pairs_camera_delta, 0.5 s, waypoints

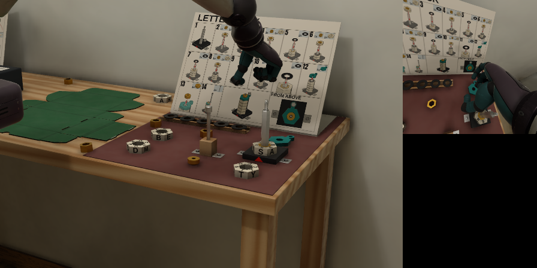R 115 -116 1338, -20 80 56, 82 -18 55, 28, tips 16 17 107, 16 76 108, 6 44 74, -10 40 66, -21 39 60. Base. Camera 465, 1 -95 -32

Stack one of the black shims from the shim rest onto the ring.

position x=-26 y=+75 z=+119 rotation rx=-1.9 ry=+26.0 rz=+7.9 grip=+1 thumb thumb_x=+0 thumb_y=+0 thumb_z=+0 index index_x=+0 index_y=+0 index_z=+0 middle middle_x=+0 middle_y=+0 middle_z=+0 ring ring_x=+0 ring_y=+0 ring_z=+0 little little_x=+0 little_y=+0 little_z=+0 | base forward=+0 left=+0 turn_left=+0.0
